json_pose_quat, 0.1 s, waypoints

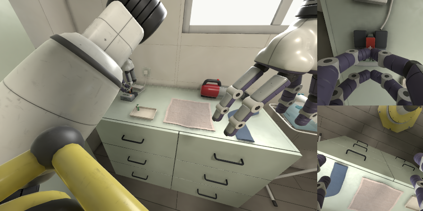R 534 -51 1122, 0 0 -100, -70 72 0, 202, tips 29 -117 235, 29 116 235, -29 116 235, -29 -116 235. L 678 718 947, 1 1 -100, 27 -96 -1, 0, tips 29 10 234, 29 -10 233, -29 -9 234, -29 11 233. Camera 147 49 1348, 68 46 -57, 57 -82 0
{"right": {"position": [0.534, -0.051, 1.122], "rotation": [0.000, -0.376, 0.927, 0.000], "gripper": 0.202, "thumb": [0.029, -0.117, 0.235], "index": [0.029, 0.116, 0.235], "middle": [-0.029, 0.116, 0.235], "ring": [-0.029, -0.116, 0.235]}, "left": {"position": [0.678, 0.718, 0.947], "rotation": [0.005, -0.991, -0.134, -0.008], "gripper": 0.000, "thumb": [0.029, 0.010, 0.234], "index": [0.029, -0.010, 0.233], "middle": [-0.029, -0.009, 0.234], "ring": [-0.029, 0.011, 0.233]}}

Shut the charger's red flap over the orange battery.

{"right": {"position": [0.535, -0.049, 1.122], "rotation": [0.000, -0.376, 0.926, 0.000]}, "left": {"position": [0.678, 0.718, 0.977], "rotation": [0.000, -0.991, -0.135, 0.003], "gripper": 0.042, "thumb": [0.029, 0.034, 0.235], "index": [0.029, -0.035, 0.235], "middle": [-0.029, -0.035, 0.235], "ring": [-0.029, 0.035, 0.234]}}
